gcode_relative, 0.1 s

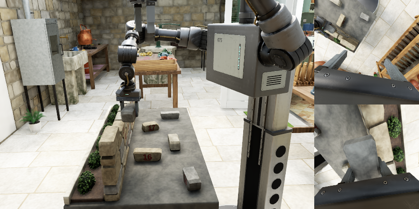R 520 -218 261, -2 -2 -100, 88 -48 0, 56. L 545 141 670, 0 0 -100, 0 100 0, 110. Base. Camera 802 936 702, -32 -89 -32, -94 35 -3

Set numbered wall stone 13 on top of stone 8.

T1 G91 G1 X19.2 Y5.4 Z-1.8 A-0.1 B-0.3 C1.9 S44.0
